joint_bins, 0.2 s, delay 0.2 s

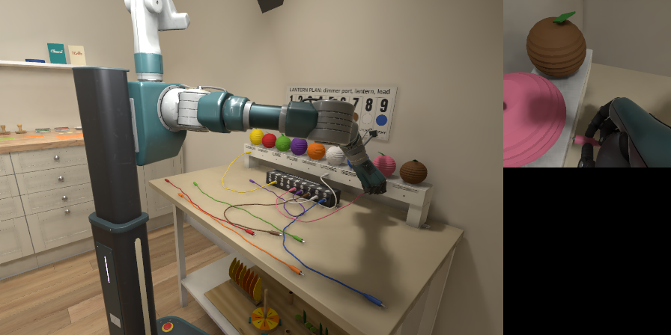R joints 81 82 -96 86 -122 70 -36, 504 -592 94, 52 3 -85, -43 -85 -29, 0, tips 16 36 106, 18 57 108, 6 45 63, -11 43 56, -22 41 51. Torso joints 703. Base. Camera -493 -642 442, 84 47 -29, 49 -87 2

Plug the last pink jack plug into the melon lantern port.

128 126 128 125 129 127 127 0 127 126 129 127 129 130 128 128 128 128 128 128 128 128 128 128 128 128 128
